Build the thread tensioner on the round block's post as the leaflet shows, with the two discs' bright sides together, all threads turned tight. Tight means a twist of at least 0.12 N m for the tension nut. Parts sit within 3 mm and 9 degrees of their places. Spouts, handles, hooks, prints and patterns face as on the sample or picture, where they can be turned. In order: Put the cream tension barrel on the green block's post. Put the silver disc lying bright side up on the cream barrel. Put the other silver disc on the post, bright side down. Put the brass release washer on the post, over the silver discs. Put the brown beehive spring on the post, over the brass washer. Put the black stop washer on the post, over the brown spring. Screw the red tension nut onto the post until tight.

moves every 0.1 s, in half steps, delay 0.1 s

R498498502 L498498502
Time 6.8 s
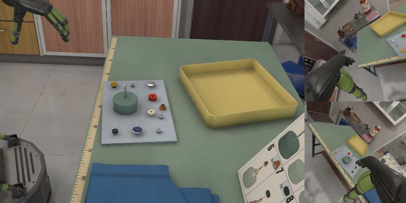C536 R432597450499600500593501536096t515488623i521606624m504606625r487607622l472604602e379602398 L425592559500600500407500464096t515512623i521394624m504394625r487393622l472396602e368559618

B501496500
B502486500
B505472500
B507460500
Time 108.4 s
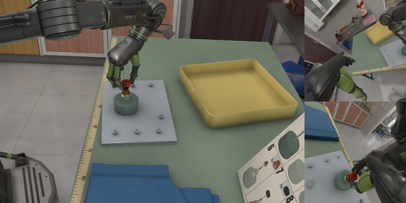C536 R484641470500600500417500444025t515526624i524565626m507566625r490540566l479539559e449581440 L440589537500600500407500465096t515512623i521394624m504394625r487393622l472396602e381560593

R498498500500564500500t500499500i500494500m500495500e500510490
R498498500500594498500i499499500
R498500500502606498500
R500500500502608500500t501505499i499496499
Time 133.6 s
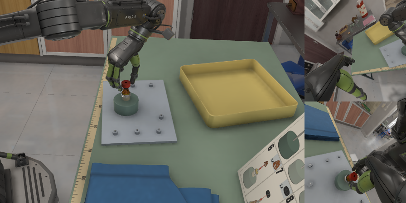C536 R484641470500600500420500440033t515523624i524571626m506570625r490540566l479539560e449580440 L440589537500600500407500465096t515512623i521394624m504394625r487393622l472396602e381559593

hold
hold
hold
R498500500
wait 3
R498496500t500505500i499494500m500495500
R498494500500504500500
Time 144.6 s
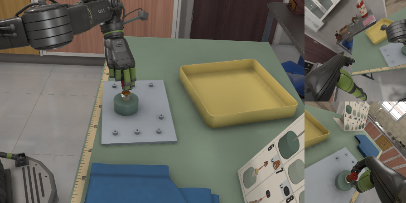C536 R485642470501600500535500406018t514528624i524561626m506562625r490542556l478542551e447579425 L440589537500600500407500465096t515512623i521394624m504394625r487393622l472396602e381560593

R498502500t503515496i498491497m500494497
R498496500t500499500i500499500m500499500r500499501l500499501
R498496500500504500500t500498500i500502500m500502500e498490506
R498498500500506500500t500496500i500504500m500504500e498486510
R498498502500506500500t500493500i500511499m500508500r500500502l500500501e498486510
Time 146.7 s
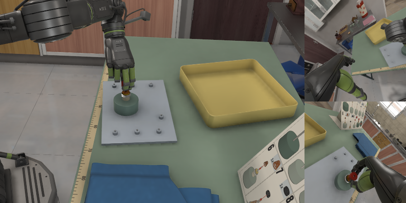C536 R484642470500600500530500405019t515529624i523563625m506562624r491541563l479539557e446575427 L440589537500600500407500465096t515512623i521394624m504394625r487393622l472396602e381560593

R498506498500508500500i498485495m500488495r499500497l501501497
R500506498500518500500t504527490m500489496
R500506498500530500500r500500497
R498506500500538500500r500501497l500500498
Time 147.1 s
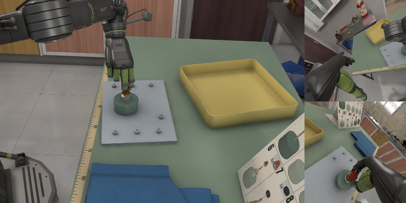C536 R484642470500600500518500402018t513529624i524563625m506561624r490541560l479540555e447577429 L440589537500600500407500464096t515512623i521394624m504394625r487393622l472396602e381560593

R498506500500540500500e503494530
R500506498500542502500r500501497l500500498
R500506498500542500500e504502526
R498506498500540500500
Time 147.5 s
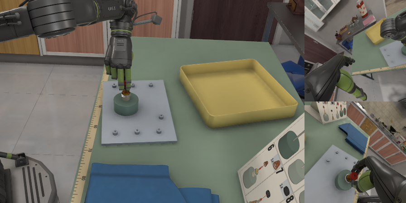C536 R484642470500600500489500401018t513529624i524563625m506562624r490541557l479540552e448576434 L440589537500600500407500465096t515512623i521394624m504394625r487393622l472396602e381560593

R498506498500534500500t506527490r500501499l500501499
R500506498500526500500e502506514
R498506498500514500500
R498506498
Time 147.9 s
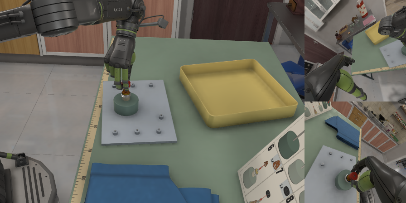C536 R484642470500600500471500404018t513529624i524563625m506562624r490542556l478541551e448576437 L440589537500600500407500464096t515512623i521394624m504394625r487393622l472396602e381560593

Rt507527490r500501499l500501499
hold
Rt505521493i498489497m499491497
R500500498t501507498i499496499m500497499r500500501l500499501
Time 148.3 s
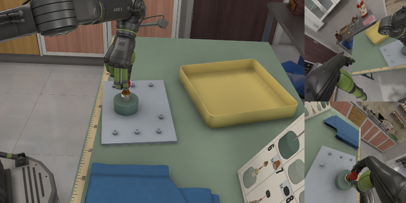C536 R484642470500600500470500404018t514529624i524563625m506561624r490543556l478542550e448576437 L440589537500600500407500465096t515512623i521394624m504394625r487393622l472396602e381560593

R500496498500502500500t499499500i500501500m500501500r500499501
R500496498500504500500t499497500i500503500m501503500
R498496498500506500500t500496500i500505500m500505500
R498498500500506500500t501495500i500507500m500508500r500499502l501500501
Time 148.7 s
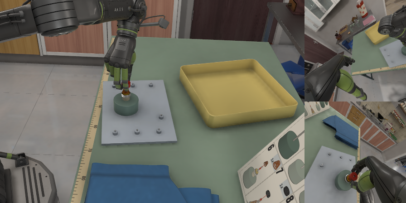C536 R484641470500600500468500405026t513525624i524567625m506566625r490542557l478541552e448576437 L440589537500600500407500465096t515512623i521394624m504394625r487393622l472396602e381560593

R498498500500506500500t502496500i500505500r500498506l501499505
Rt502498500
Rt501500500l500499503
Rr500500502l500500502
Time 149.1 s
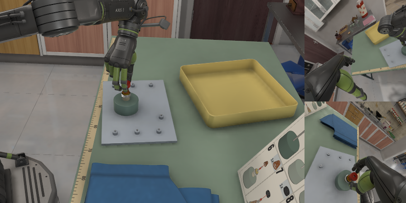C536 R484641470500600500466500406034t515522624i524571625m506571625r490540563l478540557e448577437 L440589537500600500407500465096t515512623i521394624m504394625r487393622l472396602e381559593

Rr500500502l500500502
hold
Rr500500502l500500502
R498498500500494500500r500500502
R498496500500476500500l501500501
R498496500500454500500e494484486
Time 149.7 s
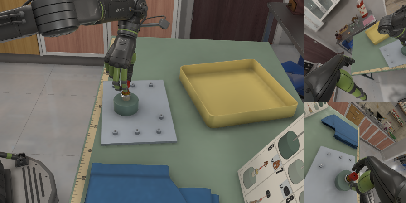C536 R484641470500600500473500404034t515522624i524571625m506571625r490540566l478540559e448576436 L440589537500600500407500465096t515512623i521394624m504394625r487393622l472396602e381559593

R498496500500428500500
R498498498500408500500e485474456
R498498498500398500500
R498496500500394500500
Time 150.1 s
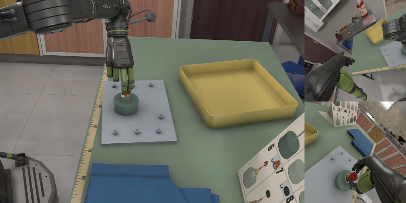C536 R484641469500600500535500406034t515522624i524571625m506571625r490540566l479540559e445571428 L440589537500600500407500465096t515512623i521394624m504394625r487393622l472396602e381560593

R498496500500396500500e477490424
R496498500500396500500e474510412
R498498500500396500500
R498498500500400500500
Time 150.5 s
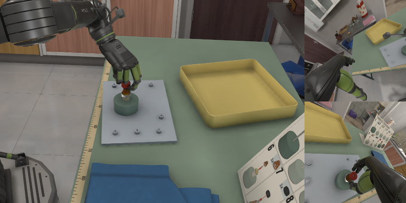C536 R485642469499600500591501458034t515522624i524571625m506571625r490540566l479540559e439573409 L440589537500600500407500465096t515512623i521394624m504394625r487393622l472396602e381560593

R498496500500418498500
R500496500500440498500
R500496502500470500500
R498498502500494500500
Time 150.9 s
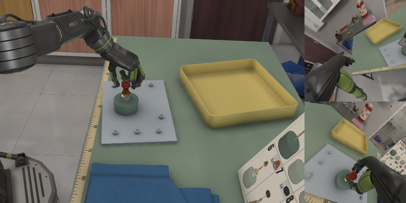C536 R485641469500600500600500502034t515522624i524571625m506571625r490540566l479540559e434577398 L440589536500600500406500465096t515512623i521394624m504394625r487393622l472396602e381560593

R498498502500504500500
R498498502500506500500
hold
hold
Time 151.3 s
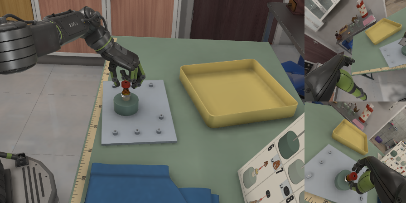C536 R485641469500600500600500500034t515522624i524571625m506571625r490540566l479540559e435577398 L440589537500600500407500464096t515512623i521394624m504394625r487393622l472396602e381560593

hold
R498498500500502500500t500505500i500495500m500496500
hold
Ri500495500
Rt500504500i500495500m500496500
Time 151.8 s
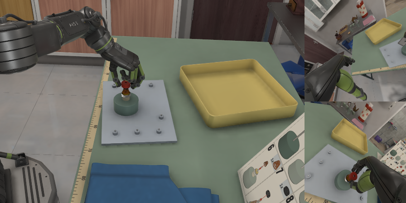C536 R485641469500600500600500499025t515527624i524566625m506567625r490540566l479540559e435577398 L440589537500600500407500465096t515512623i521394624m504394625r487393622l472396602e381560593

Rt500504500i500495500m500496500
Rt500499500i500495500
Ri499500500m500496501
Rm500496501
R496502502m500495500
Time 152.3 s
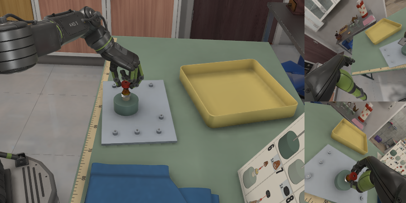C536 R485641469500600500600500499023t515526624i524564626m506563626r490540566l479540559e435577398 L440589537500600500407500465096t515512623i521394624m504394625r487393622l472396602e381560593

R496506502500502500500t501507499i499495499m500498499
R496506502500508500500t502516496i499490497m500494496r500500498l500500498
R496504500500518500500t503525492i498485495m499489494r500500497
R496502500500528500500t503528490i498484495m499487494l500500497
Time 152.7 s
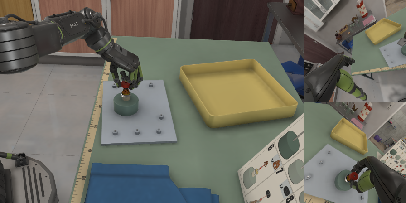C536 R485642469500600500600500494019t515528624i524563625m506562625r490540565l479540558e436577400 L440589536500600500407500465096t515512623i521394624m504394625r487393622l472396602e381560593

R496502500500536500500r500500497
R496502500500542500500r500500497l501500498e519488540
R496502500498542502500l501501498
R496502500498542502500r500500497l500501498
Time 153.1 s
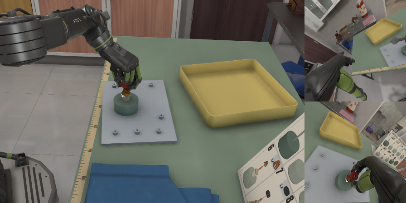C536 R485642469501600500595500468018t514529624i524562626m505561625r491540561l479540556e439575407 L440589537500600500407500464096t515512623i521394624m504394625r487393622l472396602e381559593

R496502500500540500500
R496502500500534500500r500500497l500500498
R496502500500526502500
Rt505526490i497485494r499501498l500501498e504494516
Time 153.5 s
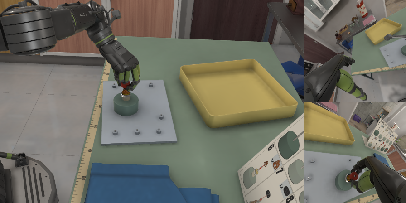C536 R485642470500600500583500445018t513529624i524562626m505562625r491540558l479541553e442575413 L440589537500600500407500465096t515512623i521394624m504394625r487393622l472396602e381559593

hold
R496502500500502500500
Rm500488495r500502499l500500499
hold
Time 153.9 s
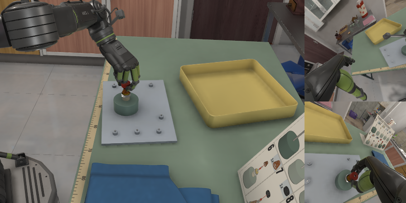C536 R485642470500600500581500441017t513529624i524562625m505562625r490541557l478542552e442574414 L440589537500600500407500465096t515512623i521394624m504394625r487393622l472396602e381559593

Rt505520493i498489496m500491496r500501499
R496496500t501507499i499496499m500497499r500499500
R496492500t500499500i500501500m500501500l500500501
R496492500500504500500t500497500i500503500m500503500r500499501
R496494500500506500500t500495500i500505500m500505500
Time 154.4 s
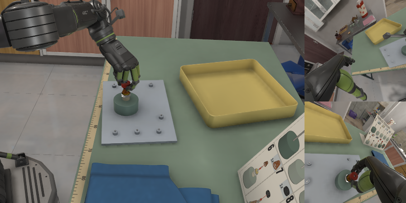C536 R485642469500600500581500441021t513527624i525564626m506563625r490541556l478541551e442573414 L440589537500600500407500465096t515512623i521394624m504394625r487393622l472396602e381559593

R498494500500506500500t501494500i499508500m500508500r500498503l500500502
R498496502500506500500t501496500m500506500r500499506l501498505
Rt501499500i499503499r500500504
Ri500500499r500500503l500499502
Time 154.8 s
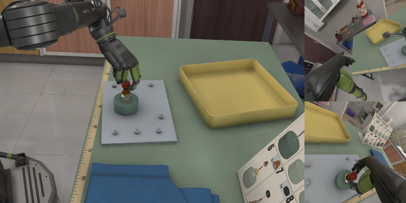C536 R485641470500600500578500438034t514522624i524571626m506571625r490540561l478540555e442573415 L440589537500600500407500465096t515512623i521394624m504394625r487393622l472396602e381559593

Ri500499500r500500502l500500502
Rm501500500r500500502
Rt501504500i500497500m501496500r500501504l501499503
R500498500i500495500
Ri500495500m500496500r500500502
